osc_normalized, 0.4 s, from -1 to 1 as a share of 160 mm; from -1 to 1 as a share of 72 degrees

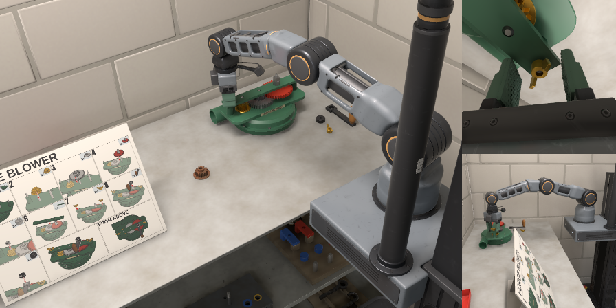R 685 118 131, 0 0 -100, -89 45 0, 50. Base. Camera -552 787 1015, 69 -37 -62, -52 -85 -7

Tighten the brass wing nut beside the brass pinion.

[0.001, 0.001, 0.005, 0.000, 0.006, 0.627, -0.06, 0.000, 0.000, 0.000]
